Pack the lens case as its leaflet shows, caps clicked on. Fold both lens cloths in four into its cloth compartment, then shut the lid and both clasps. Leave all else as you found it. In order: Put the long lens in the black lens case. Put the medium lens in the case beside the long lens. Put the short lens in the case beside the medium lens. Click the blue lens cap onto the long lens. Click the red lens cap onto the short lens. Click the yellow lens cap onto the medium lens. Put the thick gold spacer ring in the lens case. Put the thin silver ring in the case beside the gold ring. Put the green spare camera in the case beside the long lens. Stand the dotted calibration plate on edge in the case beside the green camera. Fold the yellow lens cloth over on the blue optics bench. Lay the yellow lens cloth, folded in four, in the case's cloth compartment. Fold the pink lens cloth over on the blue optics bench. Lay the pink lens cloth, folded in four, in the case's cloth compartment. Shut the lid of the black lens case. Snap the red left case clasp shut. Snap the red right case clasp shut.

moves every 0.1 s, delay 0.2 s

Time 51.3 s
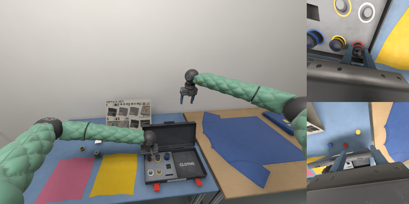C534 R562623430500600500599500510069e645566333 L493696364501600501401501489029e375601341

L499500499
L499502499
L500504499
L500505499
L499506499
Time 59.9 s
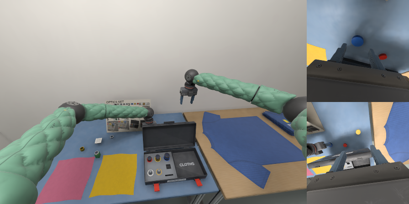C534 R562623430500600500599500510069e645566333 L494696411507595471597500525063e398588355

hold
hold
L498498499
hold
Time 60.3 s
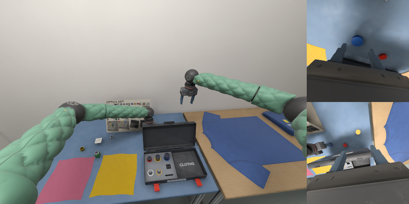C534 R562623430500600500599500510069e645566333 L494696411507596471597500525063e398588355

hold
hold
hold
L499503498
L499507497501500500496
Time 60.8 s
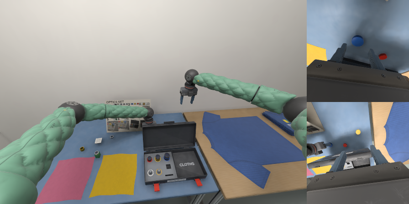C534 R562623430500600500599500510069e645566333 L493695411507596471597500525063e398587355

L499513495
L499516494500500500494e514514501
L500520493
L500518494
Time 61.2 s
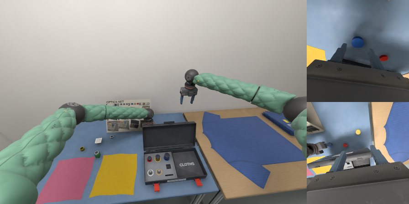C534 R562623430500600500599500510069e645566333 L493698410507596472597500525063e398589355

L500514494501501499500
L499507496
L499503498
hold
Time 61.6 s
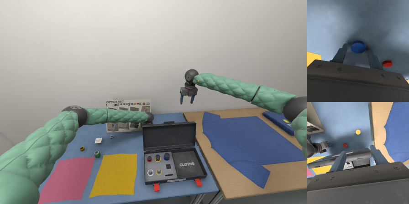C534 R562623430500600500599500510069e645566332 L493706408507596472597500524057e400593354

hold
hold
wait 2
L499498498500500500471
hold
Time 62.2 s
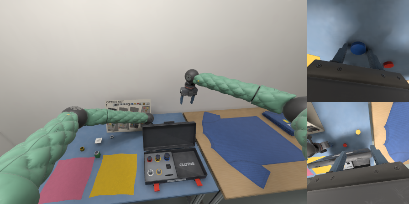C534 R562623430500600500599500510069e645566333 L493707408508596472597499524057e400594354

L499498499
hold
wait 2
L499489502
L497478505e506494504
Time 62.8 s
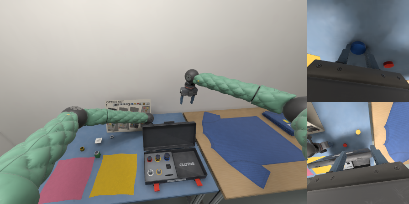C534 R562623430500600500599500510069e645566333 L493707408508596472597499524041e400594354

L488468508500498500500e497486503
L478466509500495500500e488485500
L465472508500492500500e478490495
L457482505500490500500e473495491
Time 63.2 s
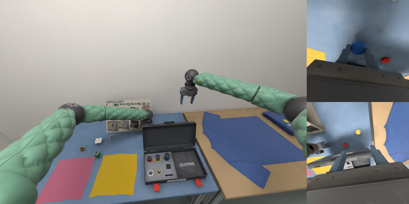C534 R562623430500600500599500510069e645566332 L491698410508596472597499526041e397589355

L452488500500488500500e469497488
L456489495500486500500e468496486
L463490490500484500500
L470492487500482500500
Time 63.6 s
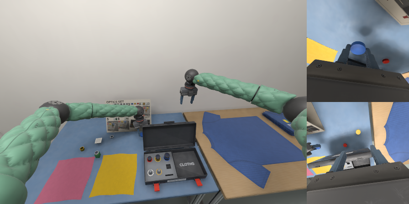C534 R562623430500600500599500510069e645566333 L474691412512596474592499540041e383583350

L474492483499480500500
L475493481499480500500
L476493479500480500500e474497483
L476493479500480500500e475495483
